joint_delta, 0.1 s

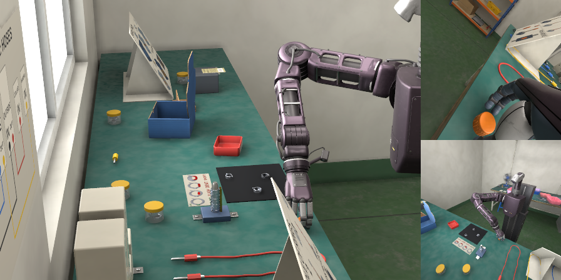R joints 100 18 -123 119 83 -22 1, 331 80 16, 0 0 -100, -17 99 0, 39, tips 13 13 104, 20 65 105, 5 65 105, -8 34 55, -18 33 50. Torso joints 563. Base. Camera 332 1583 819, 14 -92 -37, -99 -14 -2

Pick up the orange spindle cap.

R500500500500500500500490t500505500i500495500m500495500r500500500l500500500 B500500500
